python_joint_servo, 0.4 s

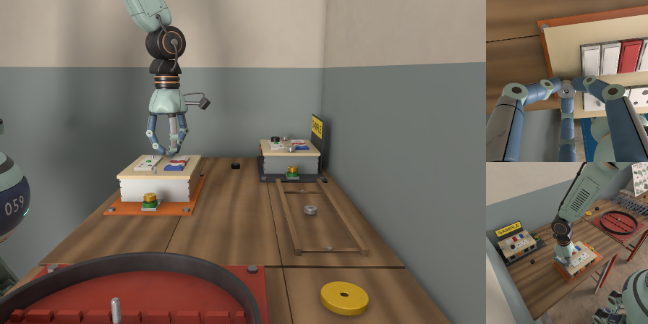R joints -26 24 121 -6 29 164, 357 186 80, 0 0 -100, -67 -74 0, 18, tips 0 -17 146, 14 8 146, -15 9 146. Torso joints 288. Base. Camera 464 -718 271, 8 97 -24, 100 -8 0
arm.servo_j([-0.460, 0.425, 2.107, -0.107, 0.501, 2.855])
arm.gripper.move(0.018)
arm.move_thumb(0.000, -0.017, 0.146)
arm.move_index(0.014, 0.008, 0.146)
arm.move_middle(-0.015, 0.009, 0.146)
torso.move(0.288)
base.move(0.000, 0.000, 0.000)

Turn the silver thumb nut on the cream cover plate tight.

arm.servo_j([-0.462, 0.417, 2.110, -0.107, 0.507, 2.833])
arm.gripper.move(0.016)
arm.move_thumb(0.000, -0.019, 0.146)
arm.move_index(0.015, 0.008, 0.146)
arm.move_middle(-0.015, 0.010, 0.146)
